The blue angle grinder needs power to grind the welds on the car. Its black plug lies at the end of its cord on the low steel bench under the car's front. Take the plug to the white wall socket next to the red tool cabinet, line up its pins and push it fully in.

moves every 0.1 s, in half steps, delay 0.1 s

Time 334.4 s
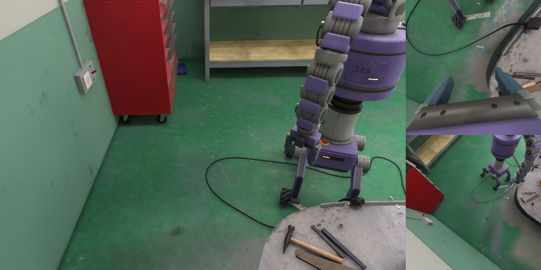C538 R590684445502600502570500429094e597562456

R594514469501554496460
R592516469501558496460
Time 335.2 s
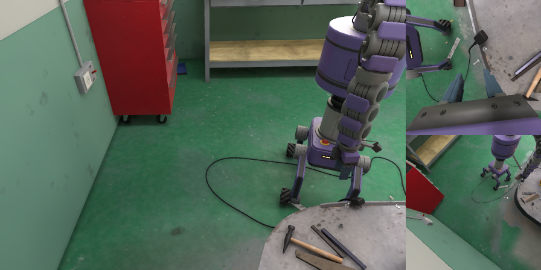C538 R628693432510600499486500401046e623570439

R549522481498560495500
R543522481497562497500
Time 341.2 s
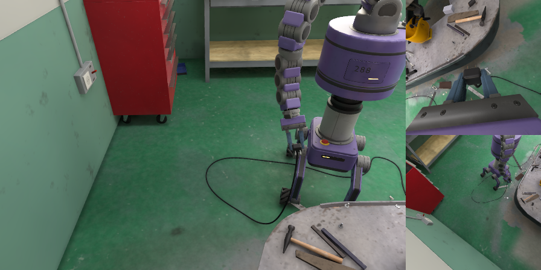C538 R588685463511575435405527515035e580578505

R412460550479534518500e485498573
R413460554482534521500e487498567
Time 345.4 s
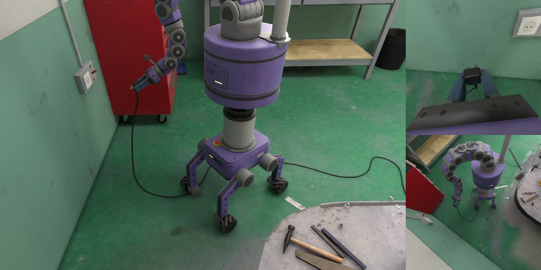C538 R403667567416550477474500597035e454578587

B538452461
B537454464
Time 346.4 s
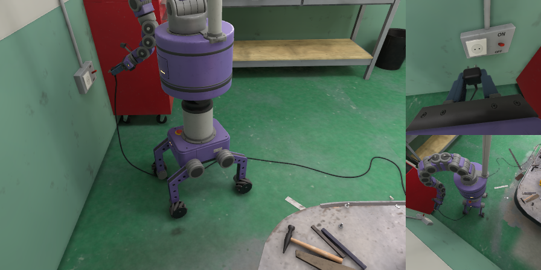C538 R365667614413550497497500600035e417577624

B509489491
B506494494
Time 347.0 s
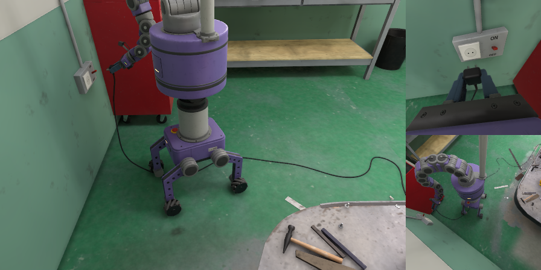C538 R362667619413550499499500600035e413577628

hold
hold
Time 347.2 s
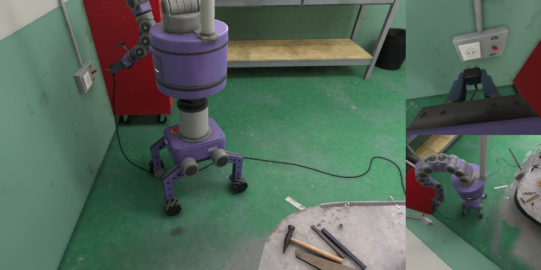C538 R362667619413550499499500600035e413577628

hold
hold
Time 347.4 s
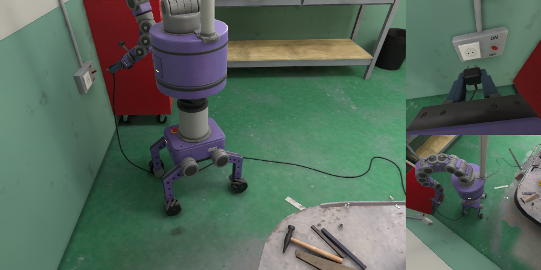C538 R361667619413550499499500600035e413578629

hold
hold
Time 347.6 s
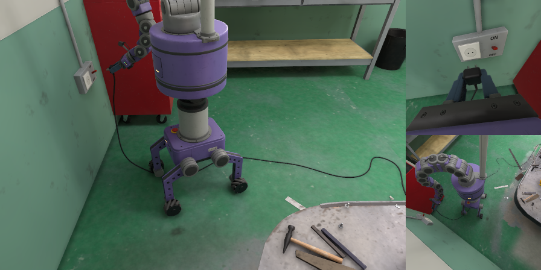C538 R361667619413550499499500600035e413578629

hold
R486506497
R470518496e487520502
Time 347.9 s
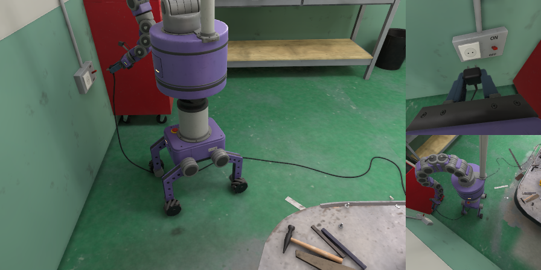C538 R361667619413550499499500600035e413578629

R453528494e475530498
R441532494500502500500e464538500
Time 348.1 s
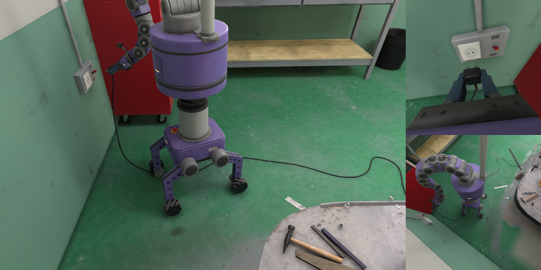C538 R358670619413550499499500600035e412580627

R431540491
R425552490503502497500e446548472
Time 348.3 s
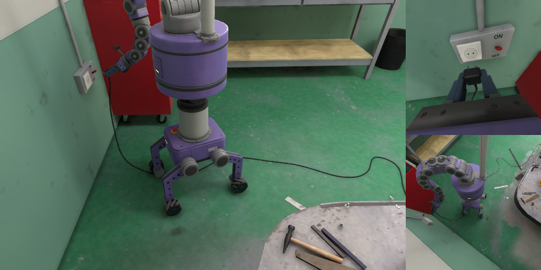C538 R353672619413550499499500600035e409583628

R425564490
R432564495e441554452
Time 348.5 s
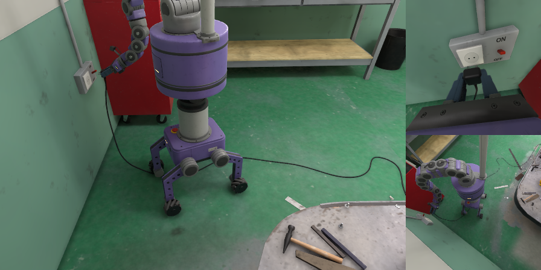C538 R346674618413549498499502600035e405585628

R445540500
R465510496e482512485
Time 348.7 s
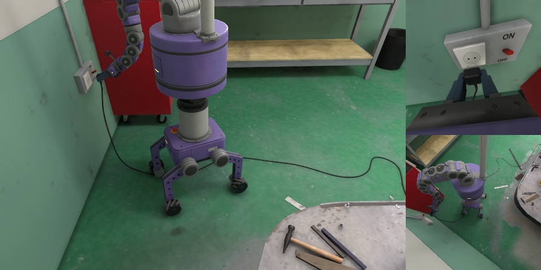C538 R339681618414551500500500600035e399591623

R482496498e499504497
hold
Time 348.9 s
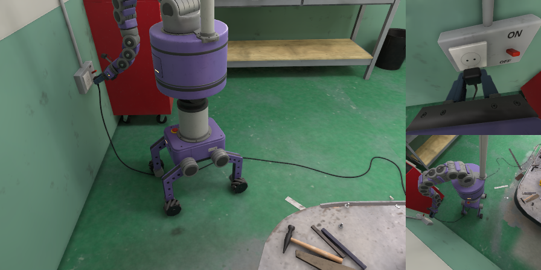C538 R335683618414552501500499600035e396592621

R499494496
hold
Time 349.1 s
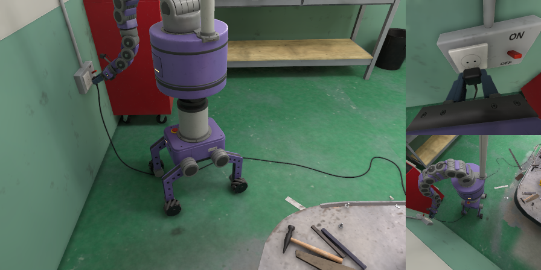C538 R333683617414551501500499600035e396592620

hold
hold
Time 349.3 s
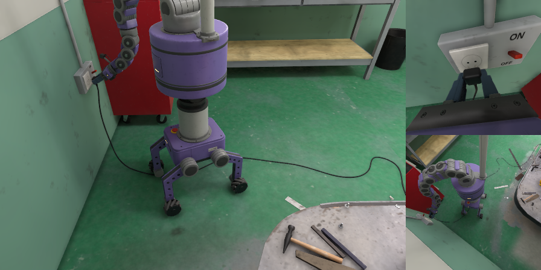C538 R333683617414551501500499600035e396592620

hold
R503496497
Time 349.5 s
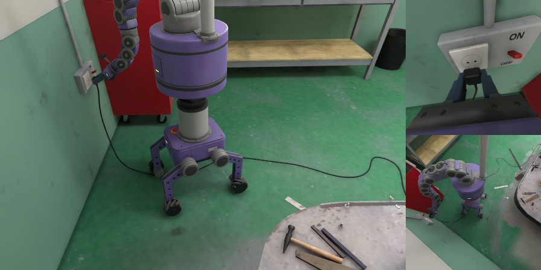C538 R333683617414551501500499600035e396592620

hold
hold
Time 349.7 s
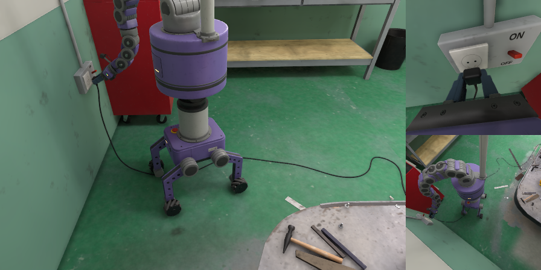C538 R334683617414551501500499600035e396592620

hold
hold
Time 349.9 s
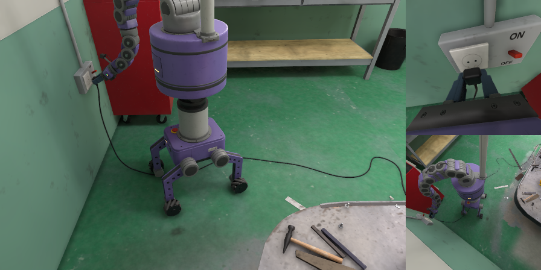C538 R334683617414551501500499600035e396592620

hold
R495496502
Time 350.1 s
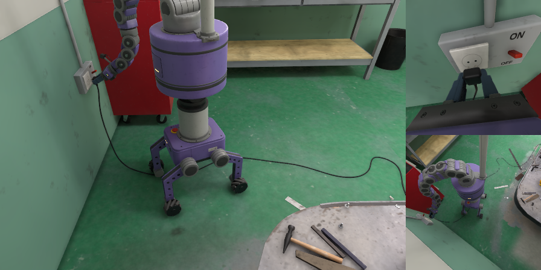C538 R334683617414551501500499600035e396592620

R489494502499502502500
R487494500
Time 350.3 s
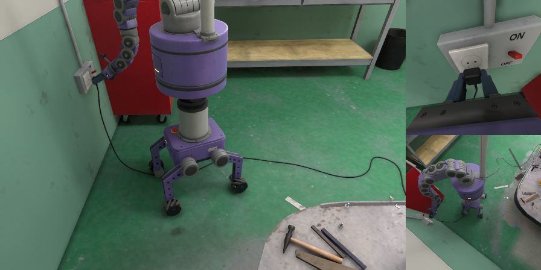C538 R333683617414551501500499600035e396592620

R487496500
R485496501502500501500
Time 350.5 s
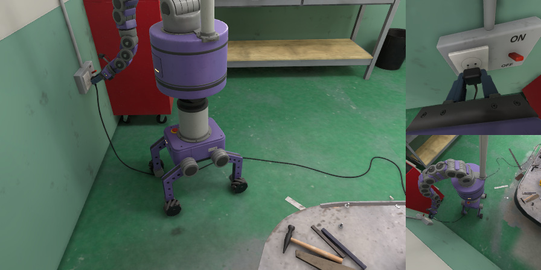C538 R331683617414551501501500600035e395592620

R483496500
R483496500
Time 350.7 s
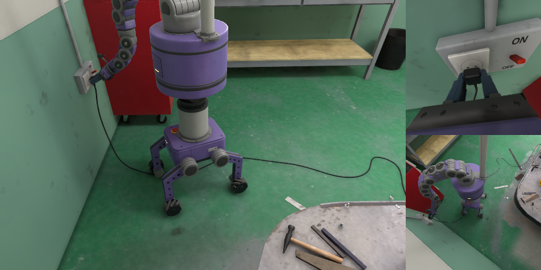C538 R329683617414551501501499600035e394592619

R479496499
R472496501
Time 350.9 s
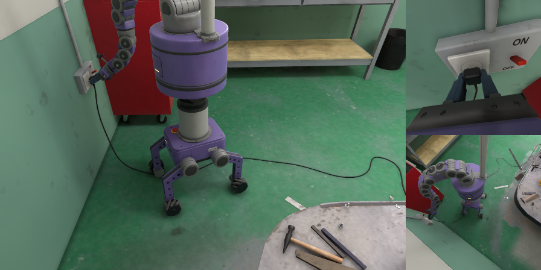C538 R329683617414551501501499600035e394592619

R470496500
R468496499
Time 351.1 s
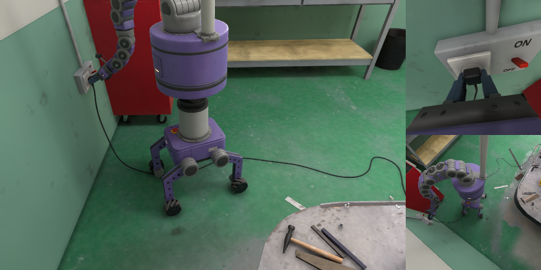C538 R327683617414551501501499600035e393592618

R464496500
hold
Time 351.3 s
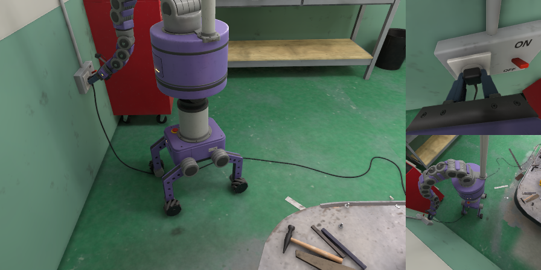C538 R327683617415552502501499600035e392592618

hold
hold
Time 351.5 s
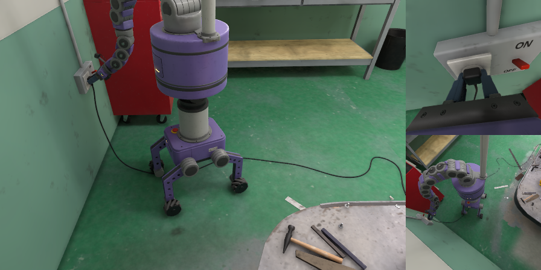C538 R326683617415552502501499600035e392592618

R470496500
hold
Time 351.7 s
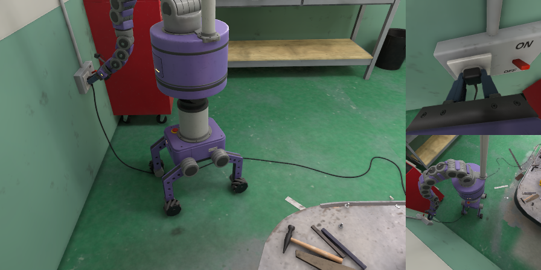C538 R326683617415552502501499600035e392592618

hold
R477496500
R485496501
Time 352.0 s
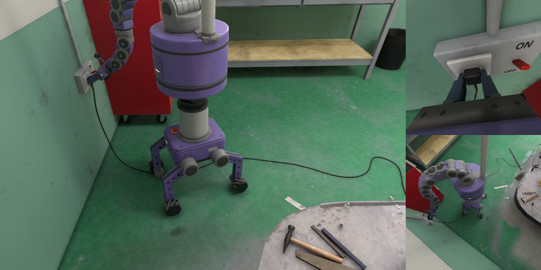C538 R326683617415552501501499600035e392592618

R494496500
R500496500
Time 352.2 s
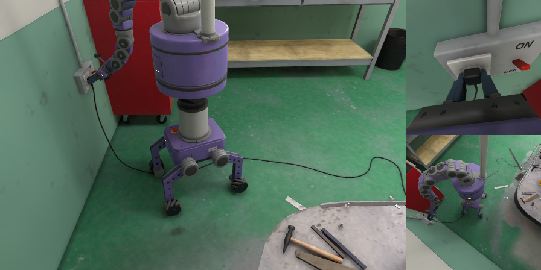C538 R326683617414552501501499600035e392592618

R503496499
hold
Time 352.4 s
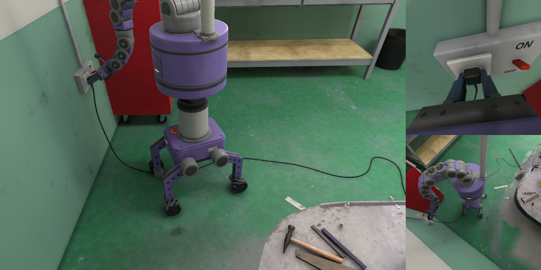C538 R326683617414551501501499600035e392592618

R503496499
hold
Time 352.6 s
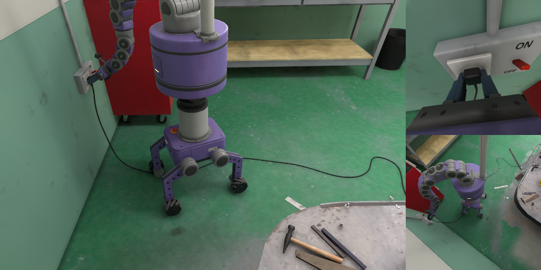C538 R326683617414551501501499600035e392592618

R504496499500500500524
R503496499
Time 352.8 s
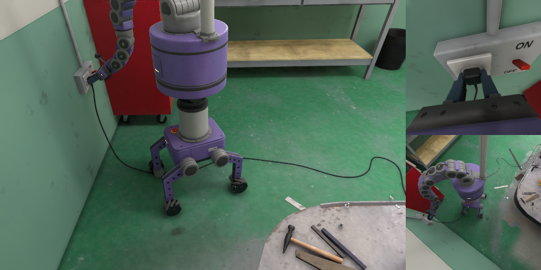C538 R326683617414551501501499600035e392593618

R500496500
R498496499
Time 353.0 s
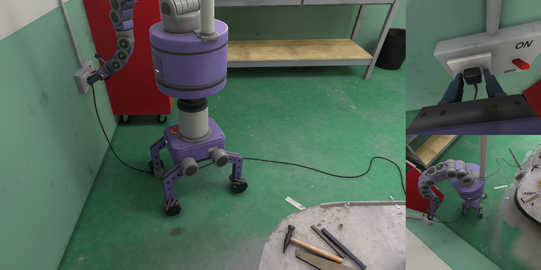C538 R326683617414551501501499600052e392592618

R500496500500500500537
R513494498
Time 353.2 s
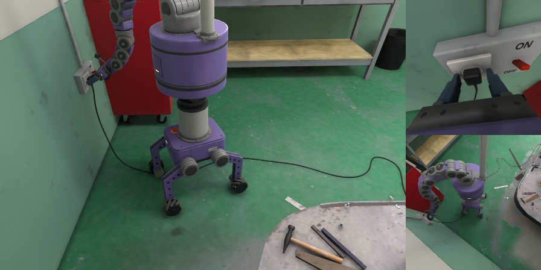C538 R326683617414551501501499600063e392592618

R532490499
R545486499
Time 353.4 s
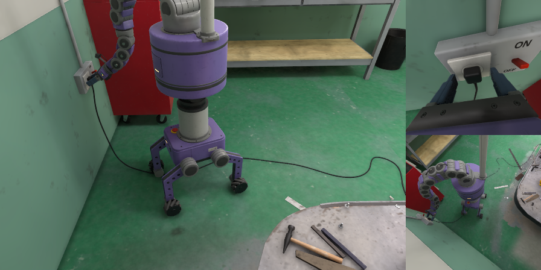C538 R328683617414551501501499600081e392592618

R553486500
R564480499
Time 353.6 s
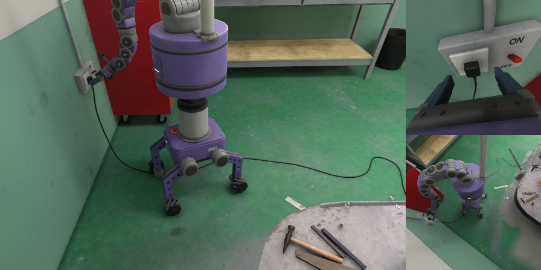C538 R333681617414551502501499600093e395591619

R571472497
R580472496
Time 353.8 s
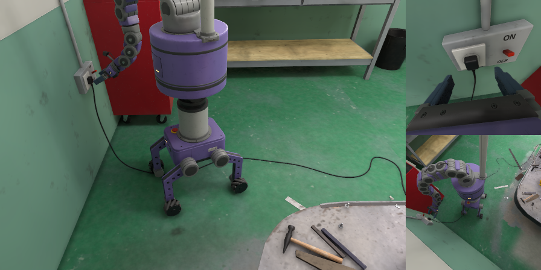C538 R340679617414551502501499600093e398589622

R579470498
R567474496
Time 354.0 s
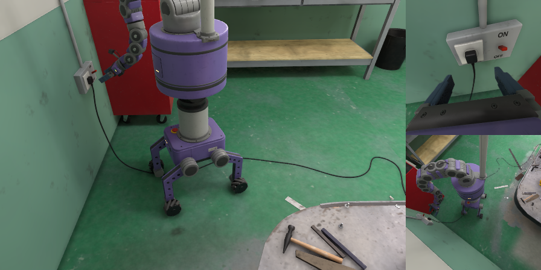C538 R349676617414551502501499600093e404586625

R547480500
R530488500
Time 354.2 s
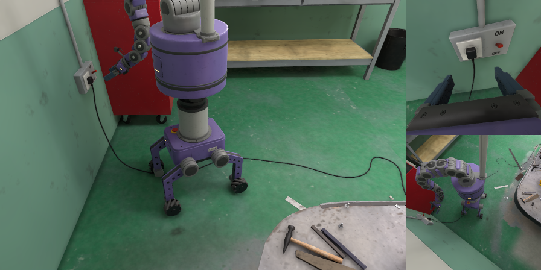C538 R356674617414551502501499600093e409584628

hold
R503498499
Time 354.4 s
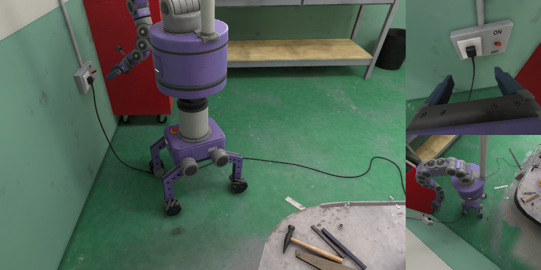C538 R358673617414551502501499600093e412583630

hold
hold
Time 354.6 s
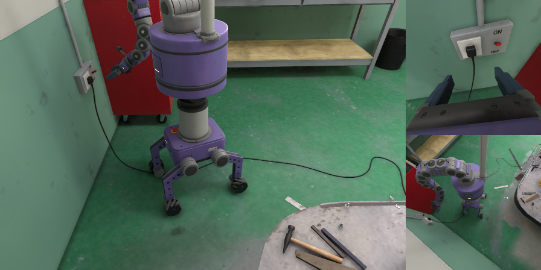C538 R358673617414551501501499600093e413584630

hold
hold
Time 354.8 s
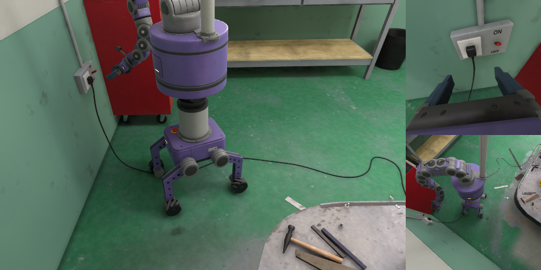C538 R358673617414551501501499600093e413584630

hold
hold
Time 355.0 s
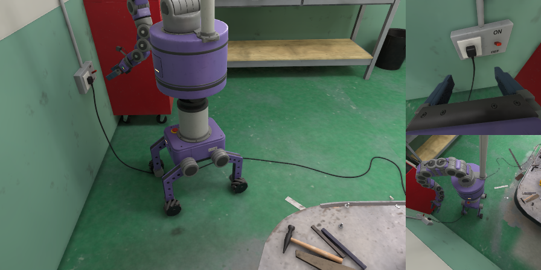C538 R358673617414551501501499600093e413584630

hold
hold
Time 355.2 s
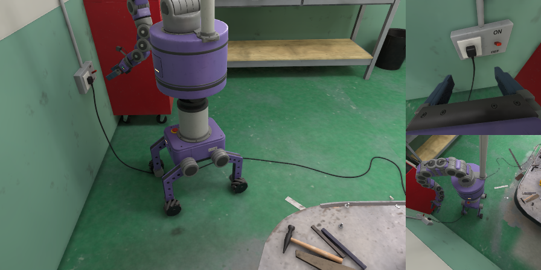C538 R358673617414551501501499600093e413584630

done
